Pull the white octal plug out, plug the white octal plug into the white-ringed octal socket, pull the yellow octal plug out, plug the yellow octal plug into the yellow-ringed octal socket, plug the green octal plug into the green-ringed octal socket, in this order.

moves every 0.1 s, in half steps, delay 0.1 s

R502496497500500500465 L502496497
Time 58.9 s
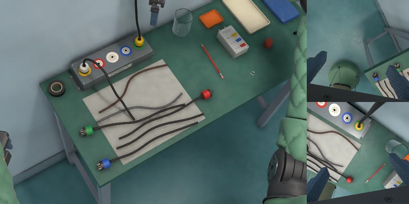C564 R524784471500600500519500598110e649752467 L424782330500600500519500598110e485745220

R500500490500504500500
R495504476500512500500 L502498497
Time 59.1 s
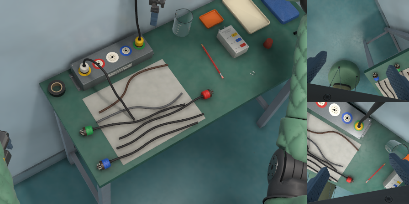C564 R524784471500600500520500598102e649752467 L424781330500600500519500598110e485745220

R486512455500524500500
R477520431500538500500
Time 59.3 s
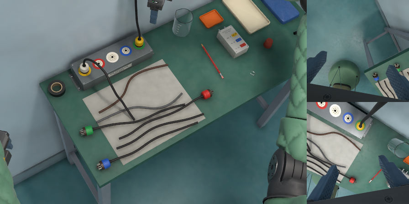C564 R523785469500600500523500597075e649751467 L424782330500600500519500598110e485745220

R464532414500550500500
R452538407500560500500
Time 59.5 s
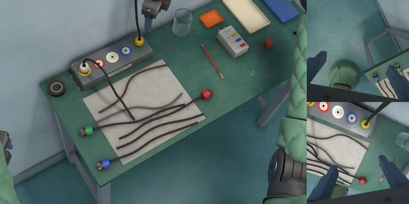C564 R520788460500600500540500592075e647747466 L424782330500600500519500598110e485745220

R436544418500566500500
R419546438499568502500
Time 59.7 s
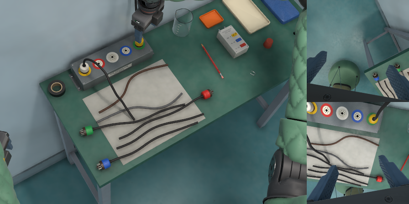C564 R514793451501600500560499580075e642740463 L424782330500600500519500598110e485745220

R404548461500566503500
R392552478500566503500
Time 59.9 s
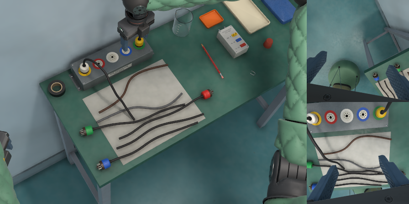C564 R505798446501600500578499563075e633732459 L424782330500600500519500598110e485745220

R385552484499566502500
R386552490499564502500
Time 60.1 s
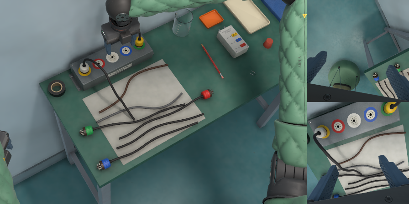C564 R493805444501600500591499542075e621726454 L424782330500600500519500598110e485745220

R394556492500560503500
R403566493500554503500e371528482 L504494498
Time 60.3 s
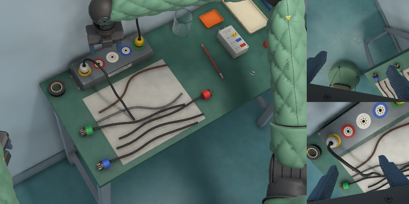C564 R480811443501600500598499520075e607722450 L424782330500600500519500598110e485745220

R430572498500540503500e397548498 L504496498
R454578506500526503500e419552505
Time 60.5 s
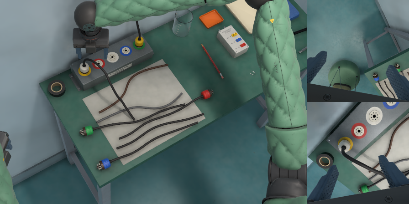C564 R471818442501600500600499502075e595723447 L423782330500600500519500598110e485745220

R474564505500514503500e444556516
R490544503e465554521
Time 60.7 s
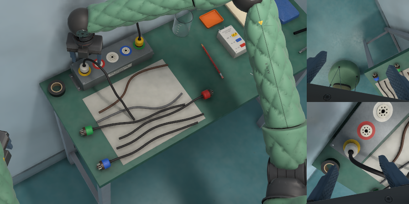C564 R466827443501600500600499494075e588728447 L424782330500600500519500598110e485745220

R499522502e474534511
R501506498502500501500e476520502
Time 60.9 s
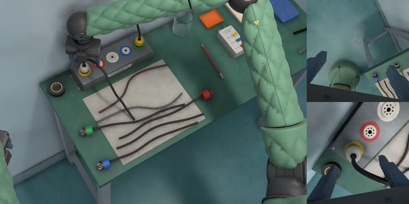C564 R466831443501600499600499493075e586732450 L424782331500600500519500598110e485745220

Re477512498
hold
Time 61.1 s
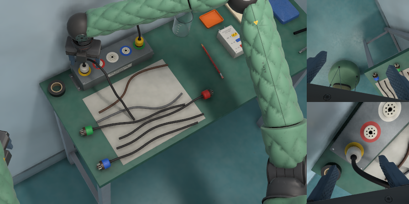C564 R465832443500600500600500493075e586733451 L424781330500600500519500598110e485745220

hold
hold
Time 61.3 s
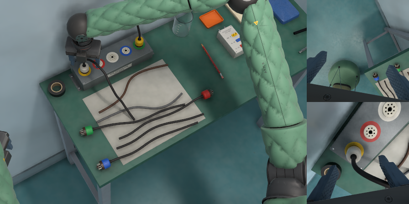C564 R465832443500600500600500493075e586734451 L424782330500600500519500598110e485745220

hold
R504494498
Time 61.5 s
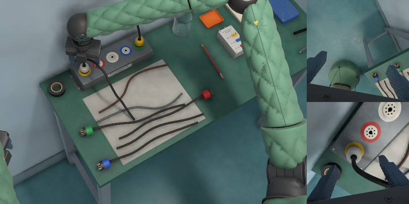C564 R465832443500600500600500493075e586734451 L424782330500600500519500598110e485745220

R505492496
hold
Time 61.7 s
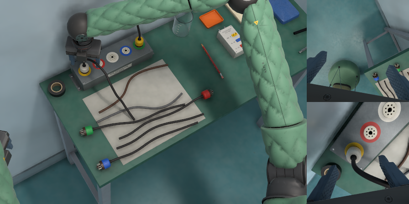C564 R466832443500600500600500493075e586734451 L424782330500600500519500598110e485745220

hold
hold
R499504502500506500472
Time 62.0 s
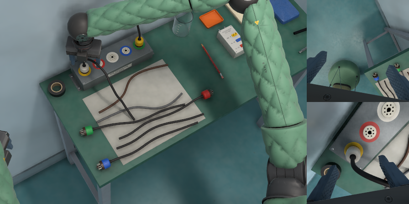C564 R466831443500600500600500493075e587733451 L424782330500600500519500598110e485745220

R496514505500512500500
R495528506500516500500
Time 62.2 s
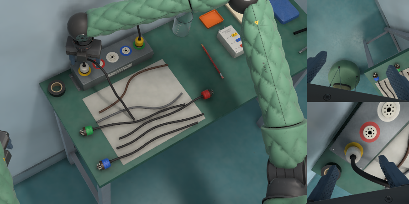C564 R466832444500600500600500491075e586734451 L424782330500600500519500598110e485745220

R495536506500516500500
R498540503500510500500
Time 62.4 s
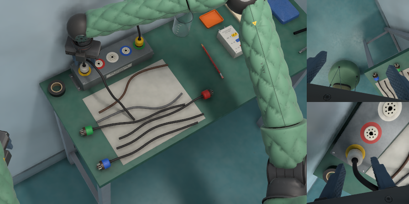C564 R465835444500600500599500486047e585734450 L424782330500600500519500598110e485745220

R500534500
R503526500502502501500
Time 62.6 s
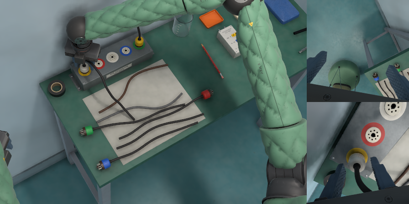C564 R464839445500600500598500481047e583736450 L424782330500600500519500598110e485745220

R504514498
R502504497
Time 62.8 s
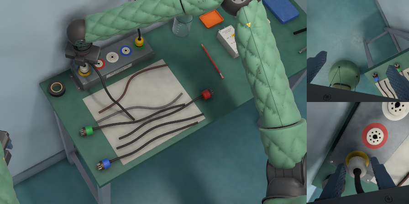C564 R464843445500600500598500481047e582737451 L424782330500600500519500598110e485745220

hold
hold
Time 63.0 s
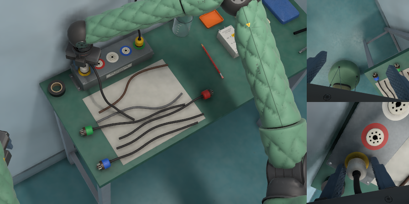C564 R464844445500600500598500481047e582737451 L424782330500600500519500598110e485745220

hold
hold
R502496497500500500460
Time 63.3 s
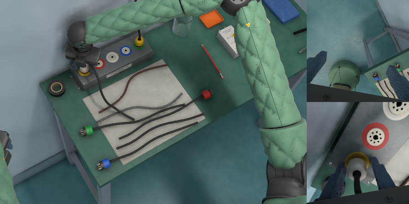C564 R464844445500600500598500481047e582737451 L424782330500600500519500598110e485745220

R502496497500500500460
R501496498500500500460
R501496498500500500460
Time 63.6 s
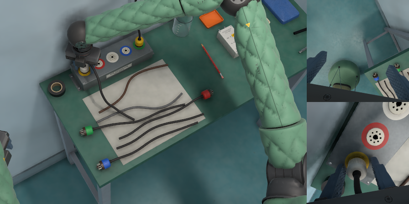C564 R464844445500600500598500481046e582737451 L424782330500600500519500598110e485745220

R504496498500500500469
L502496497
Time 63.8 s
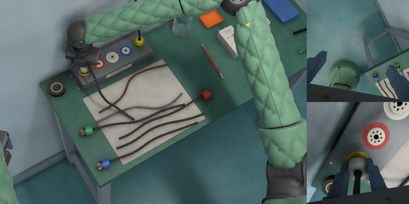C564 R464844445500600500598500481031e582737451 L424782330500600500519500598110e485745220

hold
R504490498
R504482498
R504470498
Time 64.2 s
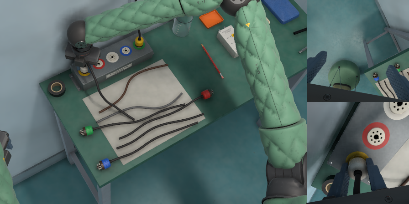C564 R464844445500600500598500481031e582737451 L424782330500600500519500598110e485745220

R504456498
R504436498
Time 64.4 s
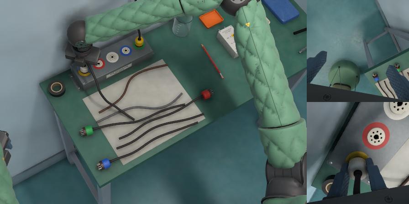C564 R464844445500600499598500481031e583737451 L423782331500600500519500598110e485745220

R504422498
R504440498
